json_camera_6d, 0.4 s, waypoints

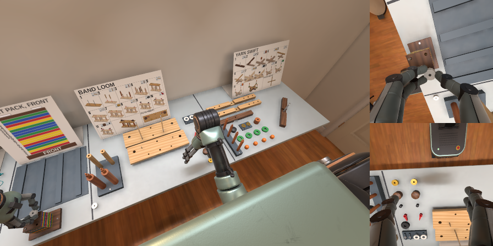R 70 134 715, 0 60 80, -92 30 -23, 126, tips 0 -75 146, 12 74 147, -12 74 147. L -562 330 594, 0 60 80, -6 -80 60, 13, tips 0 15 145, 12 -16 146, -12 -15 146. Base. Camera 787, 0 -60 -80
{"right": {"position": [0.070, 0.134, 0.715], "rotation": [0.382, 0.737, -0.557, -0.924, 0.304, -0.231], "gripper": 0.126, "thumb": [0.000, -0.075, 0.146], "index": [0.012, 0.074, 0.147], "middle": [-0.012, 0.074, 0.147]}, "left": {"position": [-0.562, 0.330, 0.594], "rotation": [-0.998, 0.050, -0.035, -0.061, -0.797, 0.601], "gripper": 0.013, "thumb": [0.000, 0.015, 0.145], "index": [0.012, -0.016, 0.146], "middle": [-0.012, -0.015, 0.146]}, "base": [0.000, 0.000, 0.000]}

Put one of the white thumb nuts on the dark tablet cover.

{"right": {"position": [0.070, 0.134, 0.715], "rotation": [0.382, 0.738, -0.557, -0.924, 0.304, -0.231], "gripper": 0.126, "thumb": [0.000, -0.075, 0.146], "index": [0.012, 0.074, 0.147], "middle": [-0.012, 0.074, 0.147]}, "left": {"position": [-0.563, 0.336, 0.601], "rotation": [-0.998, 0.047, -0.037, -0.060, -0.797, 0.601], "gripper": 0.000, "thumb": [0.000, 0.006, 0.141], "index": [0.012, -0.008, 0.144], "middle": [-0.012, -0.009, 0.144]}, "base": [0.000, 0.000, 0.000]}
